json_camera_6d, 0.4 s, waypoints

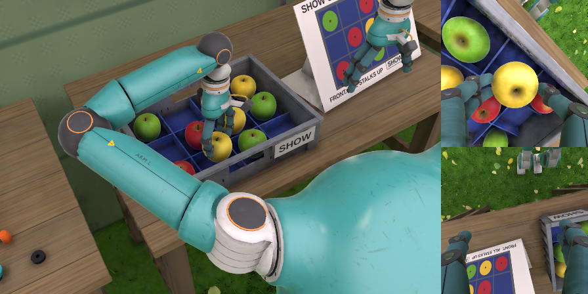R 348 -159 986, 6 69 72, -94 28 -20, 126, tips 0 -75 146, 12 74 147, -12 74 147. L -8 -15 1042, 1 76 65, -39 60 -69, 63, tips 0 41 145, 12 -39 147, -12 -39 147. Base. Camera 852, -6 -69 -72
{"right": {"position": [0.348, -0.159, 0.986], "rotation": [0.339, 0.667, -0.664, -0.939, 0.282, -0.196], "gripper": 0.126, "thumb": [0.000, -0.075, 0.146], "index": [0.012, 0.074, 0.147], "middle": [-0.012, 0.074, 0.147]}, "left": {"position": [-0.008, -0.015, 1.042], "rotation": [0.921, 0.244, -0.305, -0.390, 0.605, -0.694], "gripper": 0.063, "thumb": [0.000, 0.041, 0.145], "index": [0.012, -0.039, 0.147], "middle": [-0.012, -0.039, 0.147]}, "base": [0.000, 0.000, 0.000]}

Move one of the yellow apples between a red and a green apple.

{"right": {"position": [0.348, -0.158, 0.986], "rotation": [0.339, 0.667, -0.664, -0.939, 0.283, -0.195], "gripper": 0.126, "thumb": [0.000, -0.075, 0.146], "index": [0.012, 0.074, 0.147], "middle": [-0.012, 0.074, 0.147]}, "left": {"position": [-0.006, 0.015, 1.073], "rotation": [0.920, 0.245, -0.305, -0.391, 0.605, -0.694], "gripper": 0.049, "thumb": [0.000, 0.027, 0.144], "index": [0.012, -0.027, 0.146], "middle": [-0.012, -0.027, 0.146]}, "base": [0.000, 0.000, 0.000]}
